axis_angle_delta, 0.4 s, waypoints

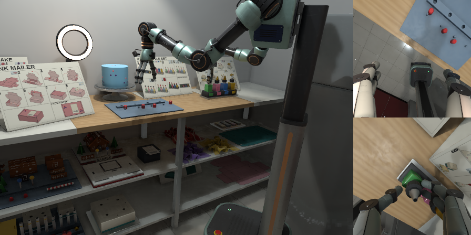R 488 -472 128, 0 -4 -100, 22 -97 4, 39, tips 0 -29 146, 12 27 146, -12 27 146. L 589 196 220, 0 0 -100, 0 -100 0, 126, tips 0 75 145, 12 -74 147, -12 -74 147. Base. Camera -117 1307 466, 41 -86 -32, -89 -45 6

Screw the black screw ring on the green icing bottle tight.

right position: -0.1 0.0 0.0; rotation: -0.01 0.00 1.00 51.7; gripper: 3.9; thumb: 0.0 0.0 0.0; index: 0.0 0.0 0.0; middle: 0.0 -0.1 0.0
left position: 0.0 0.0 0.0
base: 0.0 0.0 0.0
